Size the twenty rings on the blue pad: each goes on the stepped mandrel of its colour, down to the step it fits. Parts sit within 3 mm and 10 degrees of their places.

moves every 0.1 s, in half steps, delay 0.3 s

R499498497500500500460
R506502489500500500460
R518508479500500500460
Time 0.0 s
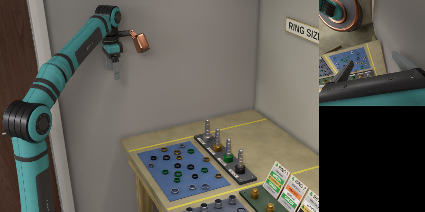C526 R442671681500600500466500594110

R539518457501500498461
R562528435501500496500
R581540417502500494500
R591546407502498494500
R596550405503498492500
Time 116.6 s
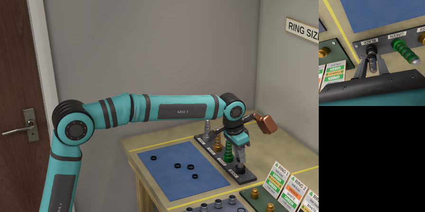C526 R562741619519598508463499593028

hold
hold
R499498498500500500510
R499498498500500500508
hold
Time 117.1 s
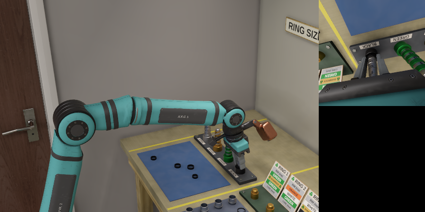C526 R562745620519598508463500593028

R498498500
R494498499
R483496494
R464494489
R429490488
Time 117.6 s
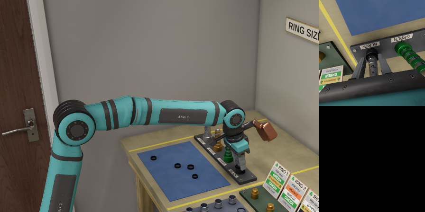C526 R562746619519598508463500593036

R398490494
R374496515
R367502536
R369510553
R373512563
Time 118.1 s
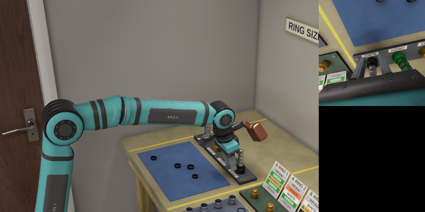C526 R548745618519598508463500593036

R383514561
R397514554
R422514538
R446510525
R470506511
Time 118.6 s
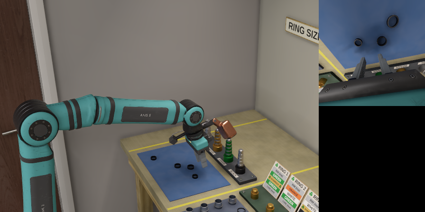C526 R523747630520598508463500593036

hold
hold
hold
R500510500
R498520500
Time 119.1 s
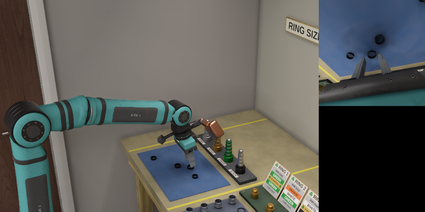C526 R516749633519598508463500593036

R498526500
R498522500
R498514499
hold
hold
hold
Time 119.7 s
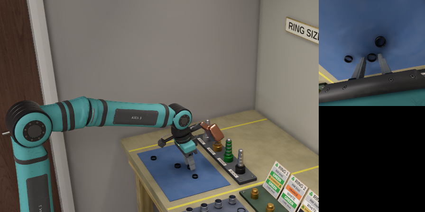C526 R516754633519598508463500593036

R499496498500500500483
hold
hold
hold
R500496500
R501482498
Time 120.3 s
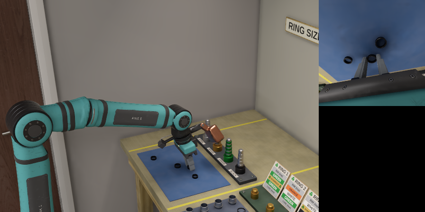C526 R516754633519598508463500593026

R505464497500500500490
R523434491
R548414483
R574406476
R594408471
R608418466
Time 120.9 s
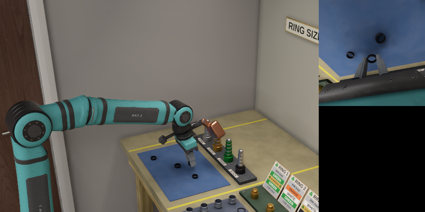C526 R519746632519598508463500593026

R615428464
R620440461
R622450462
R615464462
R604476467
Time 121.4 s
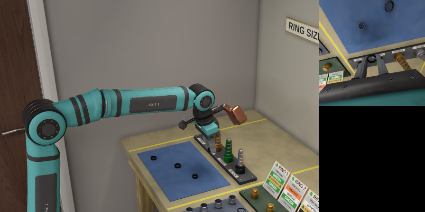C526 R540729626519598508463499593026

R577488475
R552492483
R527496491
hold
hold
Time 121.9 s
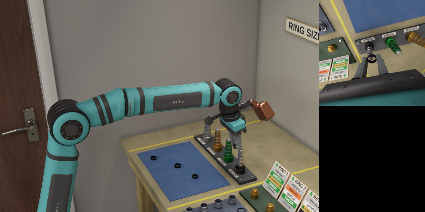C526 R560725620519598508463499593026

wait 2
R498506499
R498518499
R498538499
R498552499
R498562499
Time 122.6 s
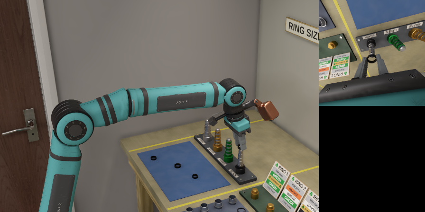C526 R562725619519598508463500593026

R498560499
R498554499
R498544499
R498532499
R499522498
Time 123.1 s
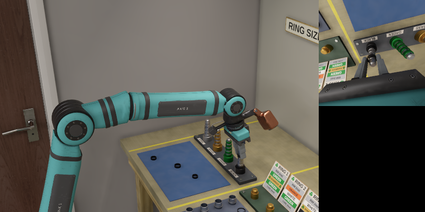C526 R562736619519598508463500593026

R499510498
hold
hold
R498498500
hold
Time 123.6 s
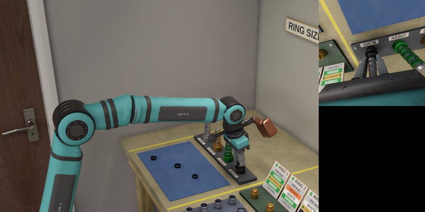C526 R562742620519598508463499593026

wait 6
R498498499500500500510
R498498499500500500508
hold
hold
R494494498
R482494491
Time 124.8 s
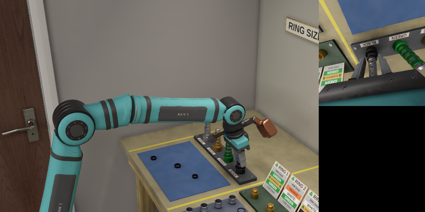C526 R562742620519598508463500593034

R458494485
R423494484
R391496490
R369500510
R363506529
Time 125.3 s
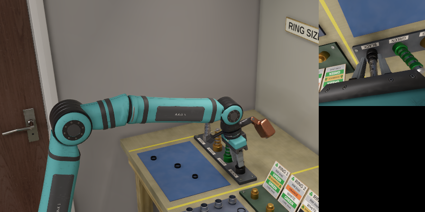C526 R557742618519598508463500593034

R362512547
R364516556
R367518561
R371520560
R380522556
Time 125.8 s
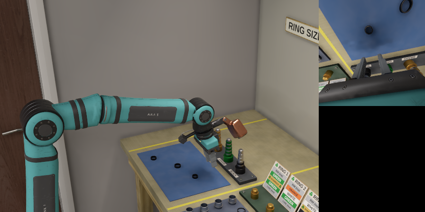C526 R530743624520598508463500593034

R395522549
R421518536
R447512524
R472506512
hold
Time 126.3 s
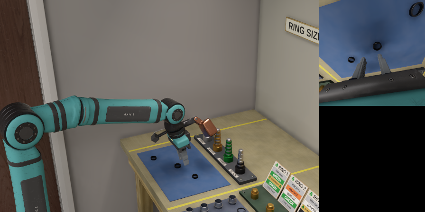C526 R506748635520598508463500593034

hold
hold
R499510498
R499520498
R499528498
R498524499
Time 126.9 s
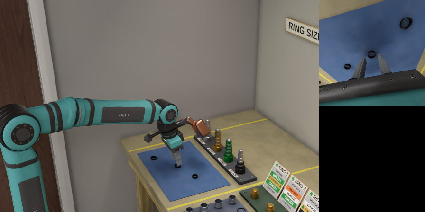C526 R503749636519598508463500593034

R498514499
hold
hold
hold
R499498498500500500483
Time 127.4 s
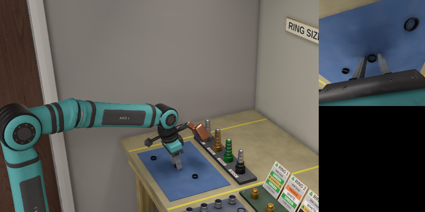C526 R503754636519598508463500593034

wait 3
R500488500
R501474498
R516450494500500500490
R539426485
R570414479
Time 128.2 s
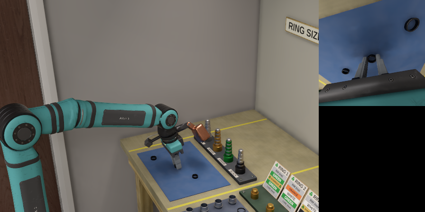C526 R503753636519598508463500593024

R592414472
R608422468
R617432464
R621438464
R626446463
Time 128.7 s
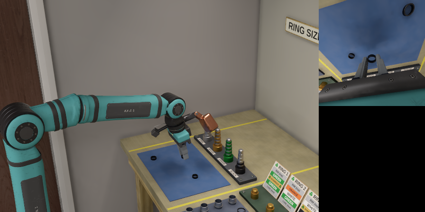C526 R517737632519598508463499593024

R628454461
R630462462
R624472462
R613480466
R591488470
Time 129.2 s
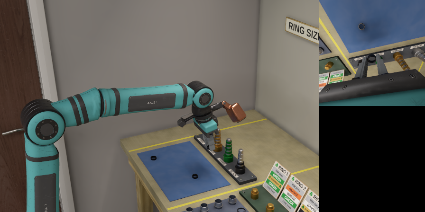C526 R540727626518598508463499593024

R566494478
R541496486
hold
hold
hold
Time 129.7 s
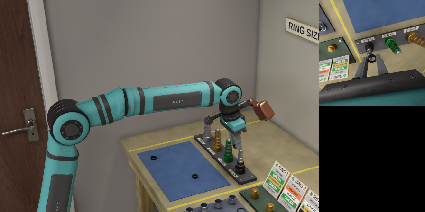C526 R560724620519598508463499593024

hold
hold
R498510499
R498522499
R498542499
R498554501
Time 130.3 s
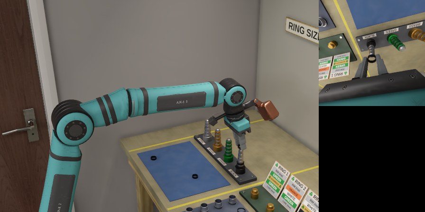C526 R562724619519598508463500593024

R496558501
R498552499
R499538498
R499524498
R498512499
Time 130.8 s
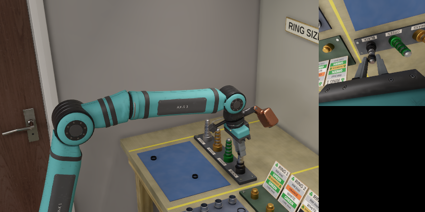C526 R562734619519598508463500593024

hold
hold
R498498499500500500510
R499498498500500500508
R497498497
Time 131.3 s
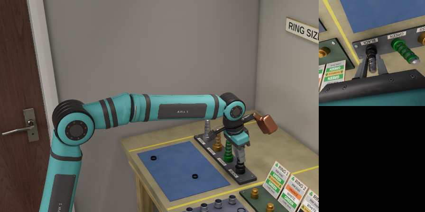C526 R562738620519598508463500593024

R483496494
R466494489
R432490484
R403490485
R380494500
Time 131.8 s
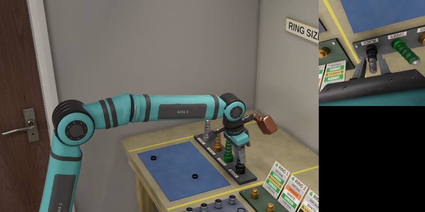C526 R561739619519598508463500593032

R369500518
R369506536500500500500
R372510550
R373512558
R377514563
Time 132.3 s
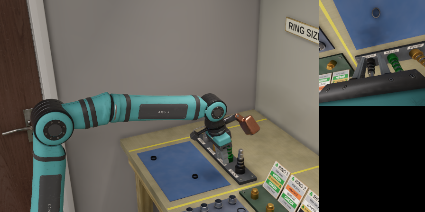C526 R540738619519598508463500593032

R378514566
R380516566
R381518569
R381520569
R383522571
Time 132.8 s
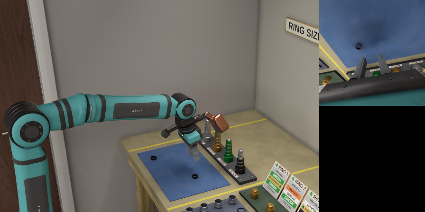C526 R515741631520598508463500593032

R383522569
R394522562
R408522553
R430518538
R452514525
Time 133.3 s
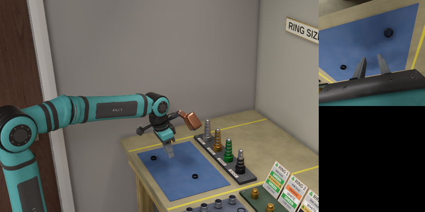C526 R491746646520598507463500593032

R474506512
hold
hold
hold
R499510498
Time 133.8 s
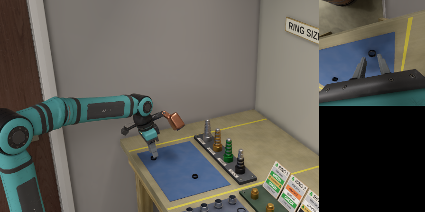C526 R479749652519598508463500593032

R499522498
R499528498
R498524499
hold
hold
hold
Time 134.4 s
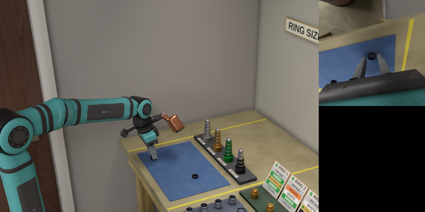C526 R479753652519598508463500593032

R500498498
hold
hold
hold
R499498498500500500483
hold
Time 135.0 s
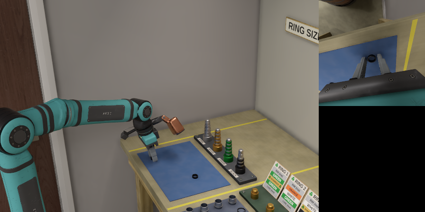C526 R479754652519598508463500593032

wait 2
R499496498
R501482498500500500490
R507464496
R533440486
R563424473
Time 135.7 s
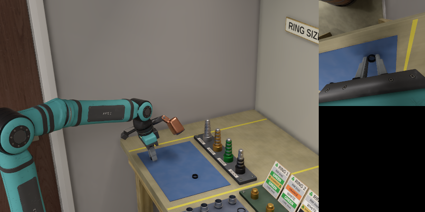C526 R479754652519598508463500593023

R593422460
R611428455
R620438451
R623444448
R626450446
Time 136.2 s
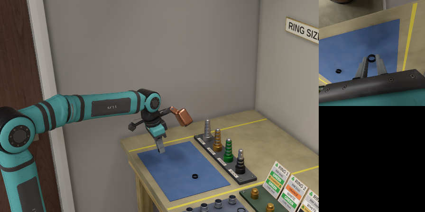C526 R492740647518598508463499593023

R628454447
R630460447
R630464447
R630468447
R630472445
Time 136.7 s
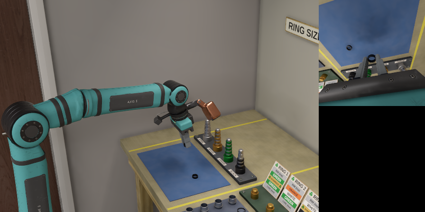C526 R518730637518598508463499593023

R630478445
R630482445
R620488451
R607492456
R579494467
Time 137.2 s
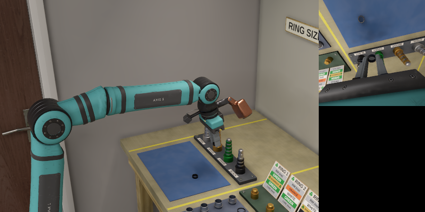C526 R545725626518598508463499593023

R554496477
R526496486
hold
hold
hold
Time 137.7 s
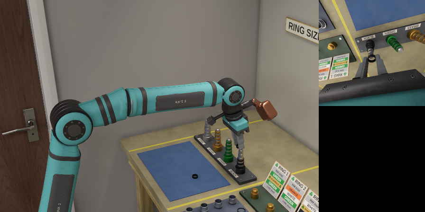C526 R562724619519598508463500593023

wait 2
R498506499
R498516499
R498530499
R498540501
R498542501
R498540499
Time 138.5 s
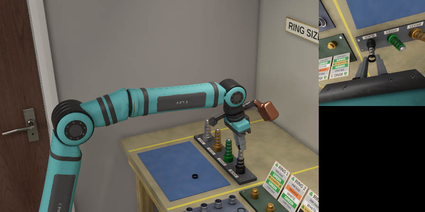C526 R562726619519598508463500593023

R498526499
R499518498
hold
hold
hold
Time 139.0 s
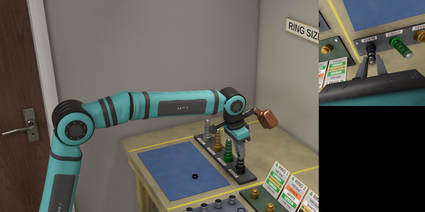C526 R562734620519598508463500593023

R499500498500500500510
R499500498500500500508
R498498499
hold
R490496497
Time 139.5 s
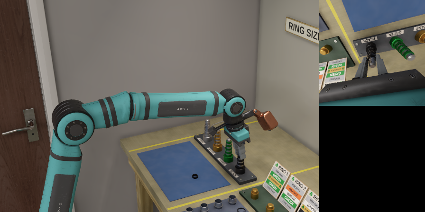C526 R562735619519598508463500593033

R477494492
R451496483
R421500477
R394512479
R380528485
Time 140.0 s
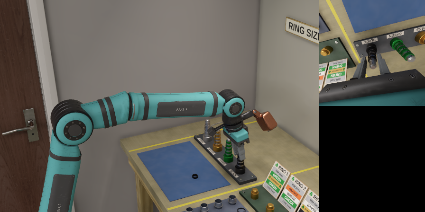C526 R559735618519598508463500593031

R375544495
R376554501
R383554505
R393548506
R415536503
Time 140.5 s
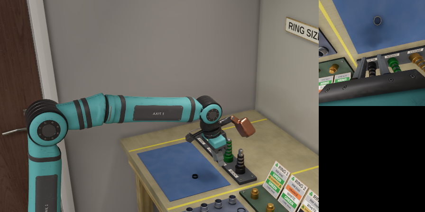C526 R537741616519598508463500593031

R438526501
R463514501
R482506499
hold
hold
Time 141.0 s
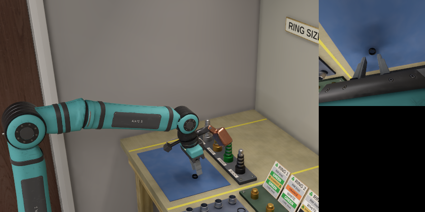C526 R520749617519598508463500593031

hold
R498510499
R498520499
R498526499
R498522499
R498514499
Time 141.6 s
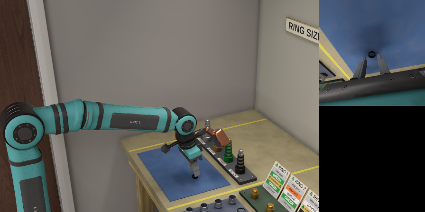C526 R519751617519598508463500593031

hold
hold
hold
R498498499500500500483
hold
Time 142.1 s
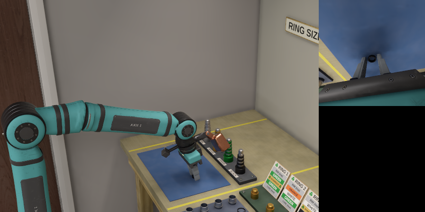C526 R519754617519598508463500593031

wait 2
R498494499
R499482498501500498490
R502466499
R519438499
R541418502500500500500
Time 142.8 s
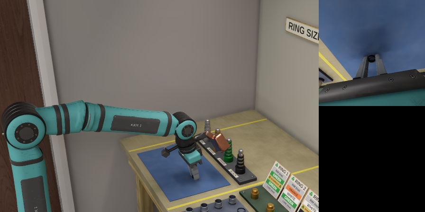C526 R519754617519598508463500593021

R567406505
R585408505
R600416505
R608426505
R614438505
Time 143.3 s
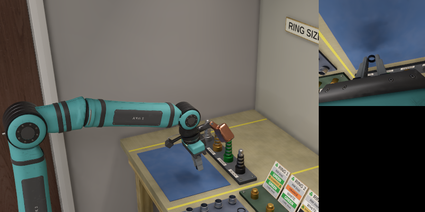C526 R526740617519598508463500593021

R618448506
R610462506
R597474507
R571486504
R549494502
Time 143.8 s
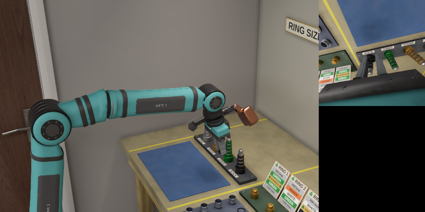C526 R549727618519598508463500593021

R525498500
R510498501
hold
hold
hold
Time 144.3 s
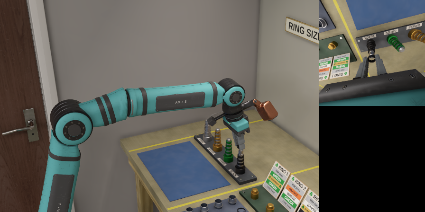C526 R562725619519598508463500593021

R498508500
R498516500
R498528500
R498532500
R496528499
R499522498
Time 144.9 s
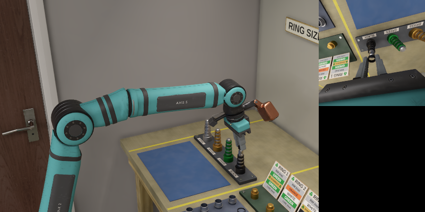C526 R562726619519598508463500593021

hold
R499502498
hold
hold
R499500498500500500539
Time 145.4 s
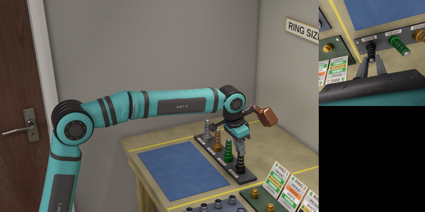C526 R562731620519598508463500593021

hold
hold
hold
hold
hold
R492496498
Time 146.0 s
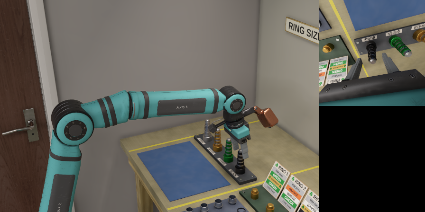C526 R562731619519598508463500593060

R481494493
R460490486
R434484475
R414476465
R401464460
R407458462
R418456467
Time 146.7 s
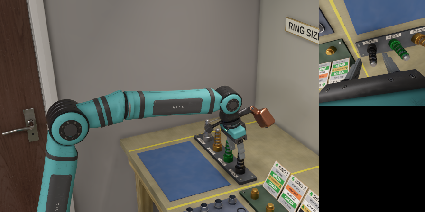C526 R554730616520598508463500593060

R439462474
R457470483
R474480489
hold
hold
